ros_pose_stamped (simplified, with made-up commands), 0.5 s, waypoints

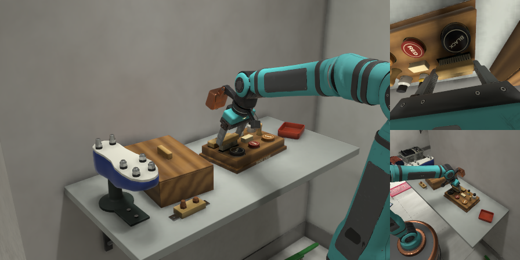R 554 75 83, 38 14 -91, -35 94 0, 83. Camera -588 658 640, 86 -34 -38, -38 -92 -2
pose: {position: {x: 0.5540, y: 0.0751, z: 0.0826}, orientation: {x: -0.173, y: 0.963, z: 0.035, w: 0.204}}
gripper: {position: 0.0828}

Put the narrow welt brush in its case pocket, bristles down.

pose: {position: {x: 0.5531, y: 0.0745, z: 0.0560}, orientation: {x: -0.173, y: 0.963, z: 0.035, w: 0.204}}
gripper: {position: 0.0729}
